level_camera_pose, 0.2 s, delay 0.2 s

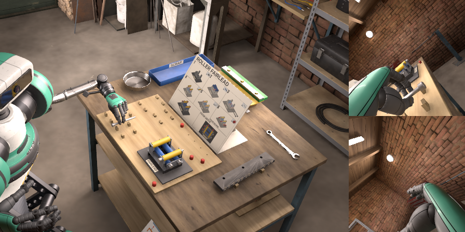R -253 843 634, 73 -12 68, 67 -11 -74, 96, tips 15 -12 123, 21 106 124, 4 106 125, -13 107 122, -28 104 102. L -146 1354 1481, 37 81 -45, -44 58 68, 5, tips 15 -37 124, 24 -57 125, 6 -57 125, -10 -41 57, -21 -41 52. Base. Camera 1417, 5 66 75, 100 -8 0
R437711409573488568567489426096t500500500i500500500m500500500r500500500l500500500 L464838620537581455456558568005t500500500i500500500m500500500r500500500l500500500 B500500500

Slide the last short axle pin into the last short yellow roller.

R437711408 L469827600537580453457559568000t501484494i498508497m500507496r499498499l500499499
